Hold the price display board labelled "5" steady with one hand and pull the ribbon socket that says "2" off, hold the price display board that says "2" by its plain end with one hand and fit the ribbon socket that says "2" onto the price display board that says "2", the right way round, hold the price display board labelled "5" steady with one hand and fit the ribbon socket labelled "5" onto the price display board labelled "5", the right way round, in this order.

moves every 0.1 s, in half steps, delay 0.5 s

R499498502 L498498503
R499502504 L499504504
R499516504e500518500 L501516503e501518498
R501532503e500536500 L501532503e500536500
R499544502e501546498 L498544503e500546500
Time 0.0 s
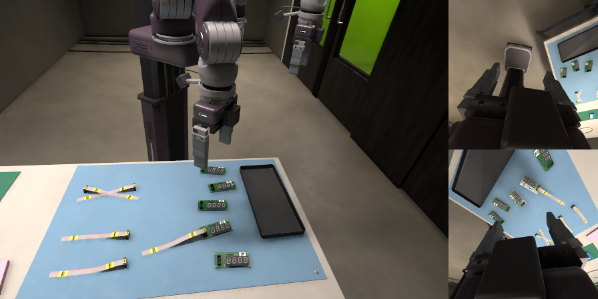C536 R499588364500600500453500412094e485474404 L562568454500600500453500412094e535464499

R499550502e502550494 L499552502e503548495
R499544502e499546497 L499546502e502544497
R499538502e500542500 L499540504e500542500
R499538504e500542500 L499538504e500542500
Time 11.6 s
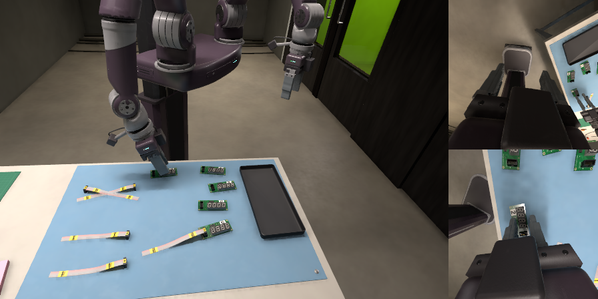C536 R464627396533594506523498403028e452506413 L557589451496600497442496419068e534485497

R556498414495490511500 L451514465487534505492
R556498414495492511500 L451514465488534504500
R556500414497492512500 L451514462488532504497
R553508418495494511500 L450514464486532503500
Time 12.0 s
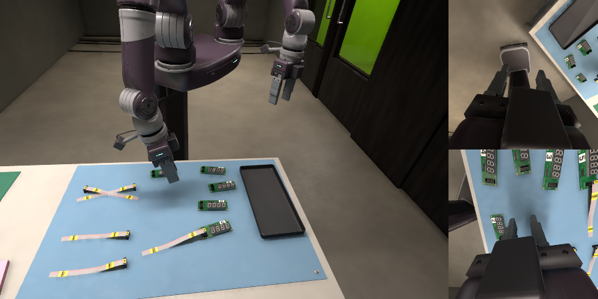C536 R475624379524597506529499404031e464506405 L547592442491599493424489436051e531488492

R547518428494494508500 L450514464485534504500
R528524456 L453512466485534504500
R510528485 L455512470486530503500
R501518498498500499500 L465508476487524501500
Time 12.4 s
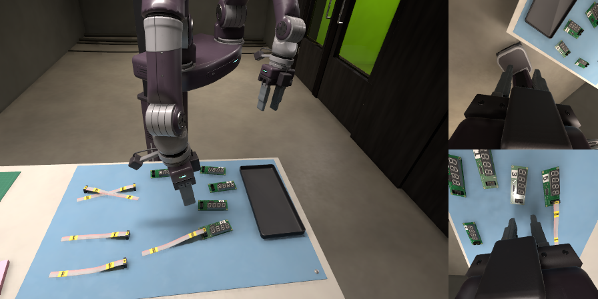C536 R487624360514599505536500407031e475512397 L537596434486598487411482459040e528491488

L477504487490518500500
L489500495494510501500
hold
hold
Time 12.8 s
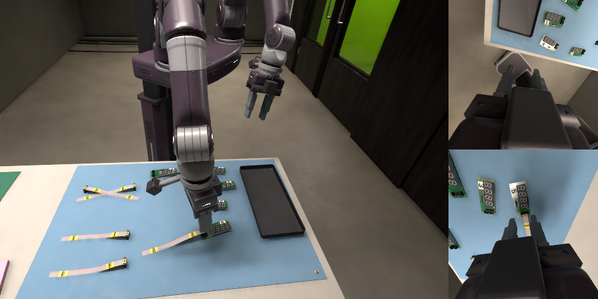C536 R495629347508600504539501408031e480521391 L527599426480596482404477484040e525495483

hold
hold
hold
L499498504
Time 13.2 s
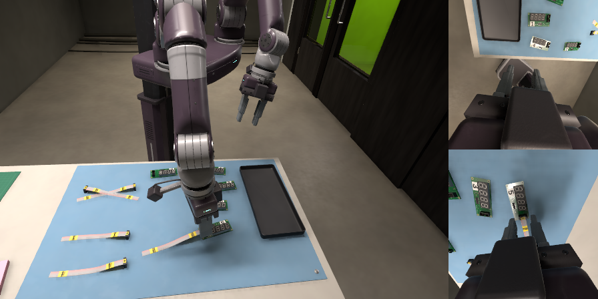C536 R495630347509600504539500408031e480522391 L523600423477595479403476496040e524496482

L498496506
hold
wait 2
R496510502499500502500
R496520502
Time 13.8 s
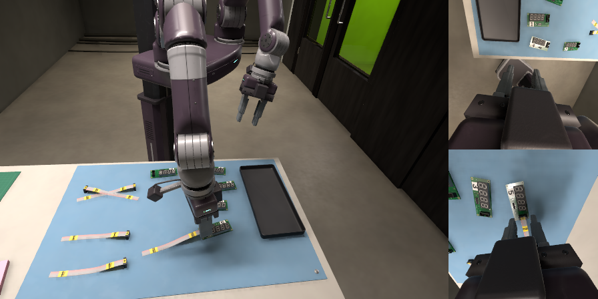C536 R495630347509600504539500408031e480522391 L523600423477595479403476496040e524496483

R497518501499500502500
R499510502
hold
hold
hold
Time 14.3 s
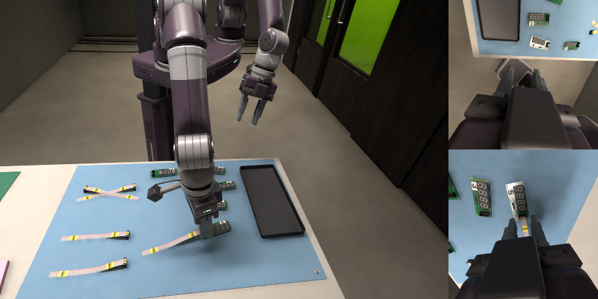C536 R495632347508600504539500408031e480523391 L523600423477595479403476496040e524496483

R499498502500500500469
R499498502
hold
hold
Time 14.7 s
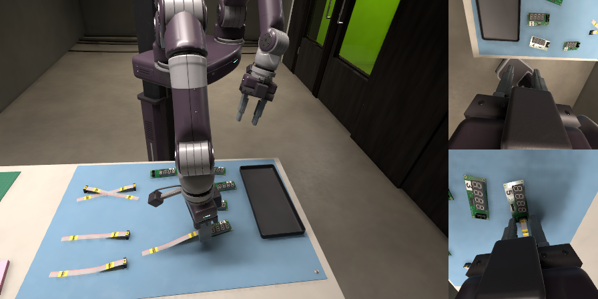C536 R495634347508600503539500408031e480525390 L523600423477595479403476496040e524496483

hold
hold
R499482502 L489502495497506501500
R497466508 L478508485493514500500
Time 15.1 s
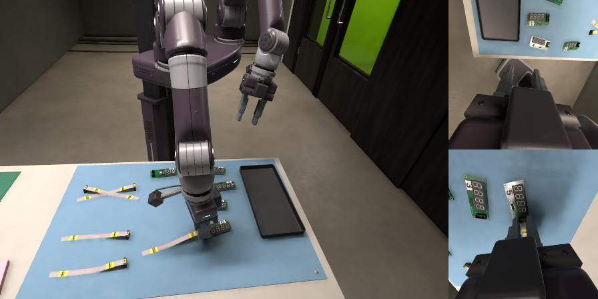C536 R495634347507600503539500408016e480525390 L523600423477595479403476496040e524496483

R484452530500494500500 L463514470488522499500
R467448555500486500500 L447518457486528500500
R454464578502478501500 L437522450484532499500
R445486591502474501500 L434524448482532498500
R444496597502472501500 L433526445481530499500
R445502596502472501500 L433526445481530499500
R449518589502474501500 L433524445479530498500
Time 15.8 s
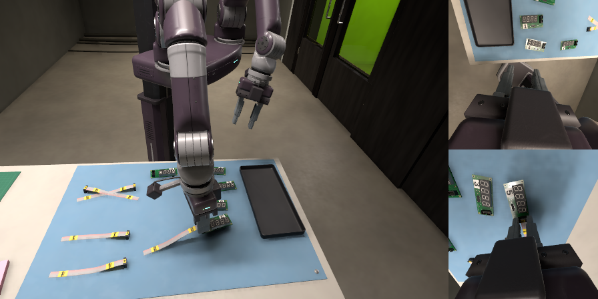C536 R493627351508600503542499409016e478514395 L517603417475594477403476509040e521500479

R457532575502480501500 L433524445479530498500
R473536547502488501500 L436528445479530498500
R489532519 L441536448478528497500
R498520506 L452550460478528497500
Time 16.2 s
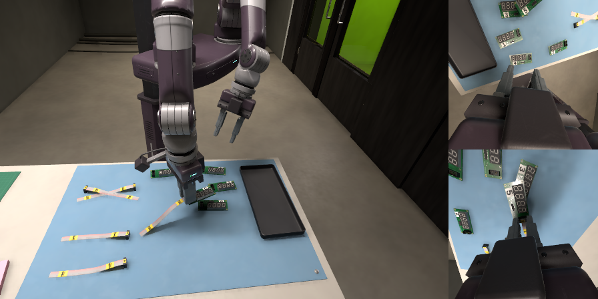C536 R481624369507600504558499419016e472505403 L503609406470591472408480534040e514510472

L466560475479528495500
R501498503 L483550489482522498500
L495532497487514498500
L500514500491508499500
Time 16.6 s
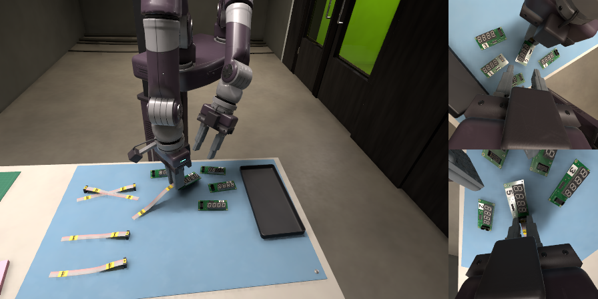C536 R474631382506600506568500427016e469509403 L489615394465588468418488557040e508523467

L501506503
hold
hold
hold
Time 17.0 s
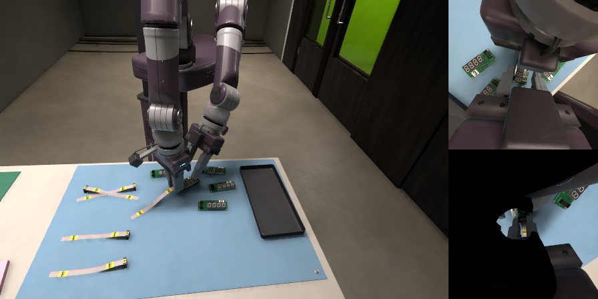C536 R474633382506600505568500427016e469509403 L483626388461584464430498571040e507535464

R499502502501500498500 L496508495500500500490
R499508502 L492520487
R499508502 L492524490
R501504503 L497520498
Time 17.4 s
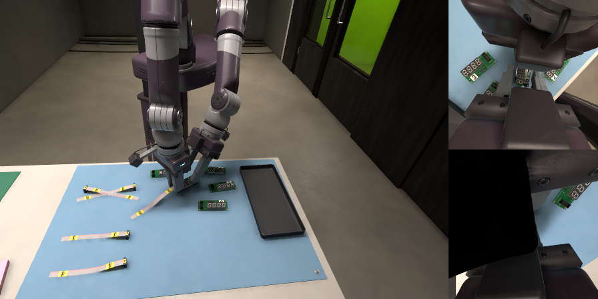C536 R474633382506600505568500427016e469509403 L483628388460584462432501573040e507536464

L498514503
L499508504
hold
hold
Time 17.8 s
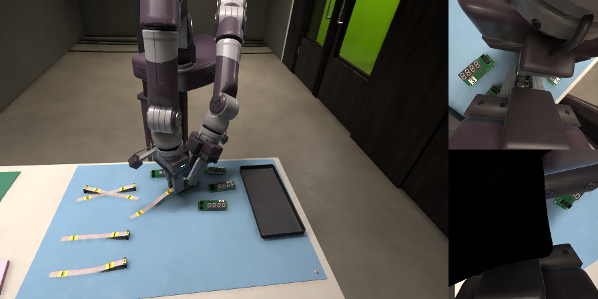C536 R474634382506600506568500427016e469511402 L482632386460584463432500573030e506542464

hold
L501500503500500500470
hold
hold
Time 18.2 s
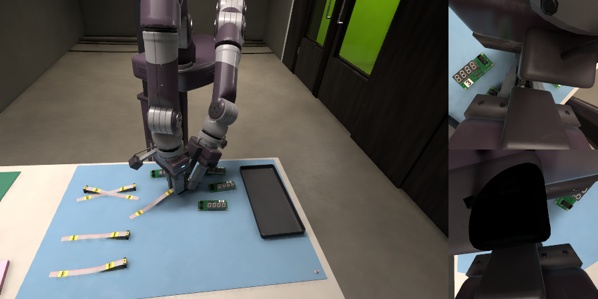C536 R474634382506600506568500427016e469511402 L481634386460584462432500573030e506544463

hold
hold
hold
L501506503
L501512503
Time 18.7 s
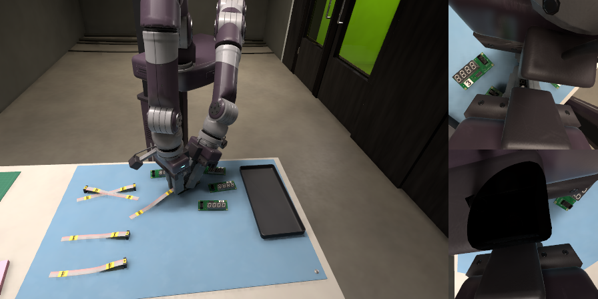C536 R474634382507600506568500427016e469511402 L481634386460584462432500573018e506544463

R499498502 L501516503
R499496502 L501520503
R499492502
R499488502
R499484502
R499480502
R499480502
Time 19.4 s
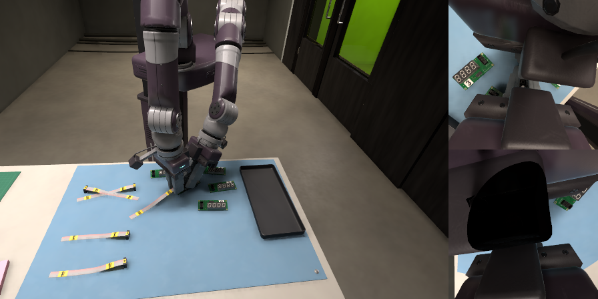C536 R474634382507600506568500427016e469511402 L481634386460583462432500573018e506545463

R499482502
R501490498 L501512503
R502494497 L501506503
R503496499 L501502503
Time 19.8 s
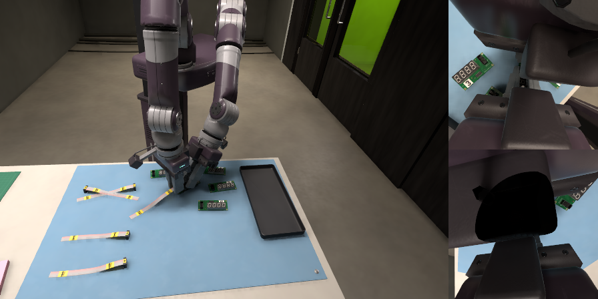C536 R474633382507600505568500427016e469510403 L481634386459583462432500573018e506545463

R501496503 L501500503
R501496503 L501498503
hold
hold
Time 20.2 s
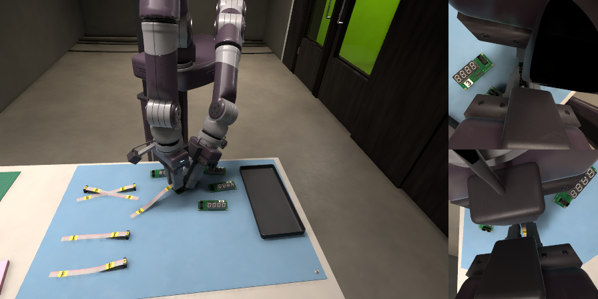C536 R474630382507600506568500427016e469508404 L481634386460583462432501573018e506544463

hold
hold
L499498504500500500510
L499498504500500500507
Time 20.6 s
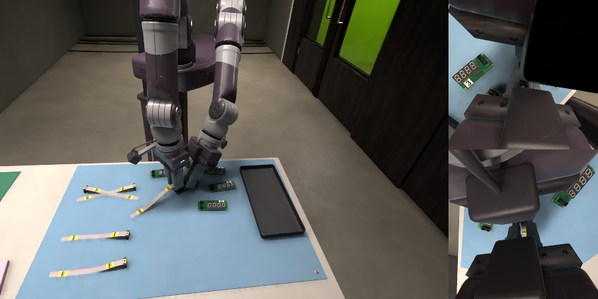C536 R474630382506600506568500427016e469507404 L481634386460584462432500573018e506544463

hold
hold
R501496503 L499496502
R501482503 L499488502
R499462502 L499478504
